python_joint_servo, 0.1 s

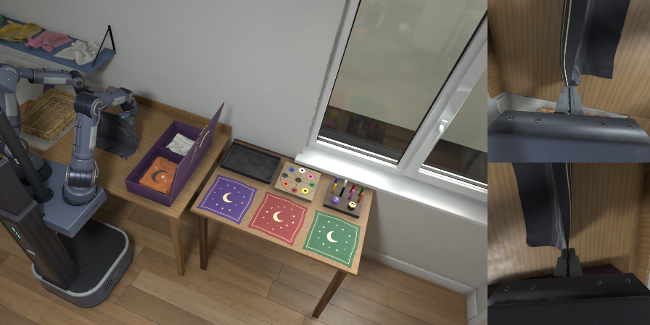R joints -32 32 -30 92 3 51 -87, 525 -135 212, 17 14 -97, 98 1 18, 2. L joints -14 31 3 92 -29 56 -58, 521 133 210, 17 1 -98, -98 -2 -17, 2. Torso joints 484. Base. Camera -639 -1207 1564, 64 21 -74, 39 -92 7
right.servo_j([-0.564, 0.560, -0.518, 1.604, 0.054, 0.887, -1.526])
right.gripper.move(0.002)
left.servo_j([-0.242, 0.539, 0.050, 1.603, -0.508, 0.986, -1.017])
left.gripper.move(0.002)
torso.move(0.484)
base.move(0.000, 0.000, 0.000)

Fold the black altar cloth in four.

right.servo_j([-0.550, 0.579, -0.510, 1.590, 0.061, 0.880, -1.534])
right.gripper.move(0.000)
left.servo_j([-0.237, 0.558, 0.048, 1.588, -0.511, 0.977, -1.021])
left.gripper.move(0.000)
